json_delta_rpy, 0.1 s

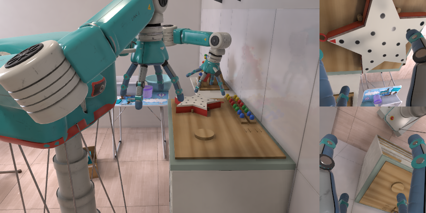R 394 -145 247, 0 0 -100, 1 100 0, 126, tips 0 -73 123, 72 0 123, 0 72 123, -72 0 123. L 431 426 108, -28 9 -96, -32 -95 0, 126, tips 0 69 123, 94 0 110, 0 -70 123, -95 0 110. Base. Camera 603 -686 436, -31 88 -36, 95 32 -2

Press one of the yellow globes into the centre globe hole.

{"left": {"position": {"x": 1.0, "y": 2.4, "z": 2.2}}}
